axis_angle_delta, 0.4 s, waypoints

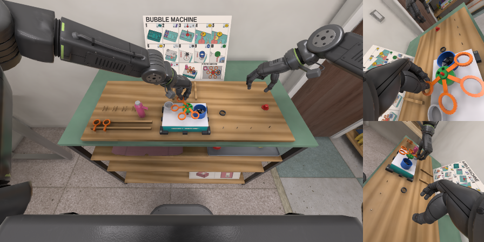R 538 -288 160, 0 1 -100, 37 93 1, 46, tips 13 10 104, 20 69 105, 5 69 106, -8 34 56, -18 34 49. L 530 -6 116, 7 1 -100, -57 82 -3, 0, tips 12 -35 105, 20 -45 105, 5 -46 105, -9 -35 49, -18 -34 45. Base. Head 0 54. Camera 127 -2 522, 58 0 -82, 0 -100 0

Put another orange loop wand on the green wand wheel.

right position: 0.0 0.0 0.0; gripper: 4.6; thumb: 0.0 0.0 0.0; index: 0.0 0.0 0.0; middle: 0.0 0.0 0.0; ring: 0.0 0.0 0.0; little: 0.0 0.0 0.0
left position: -0.9 1.4 0.0; rotation: -0.02 -0.01 1.00 19.8; gripper: 0.0; thumb: 0.1 -0.6 -0.3; index: -0.1 0.4 -0.2; middle: 0.0 0.2 -0.1; ring: 0.0 0.0 0.0; little: 0.0 0.0 0.0
base: 0.0 0.0 0.0
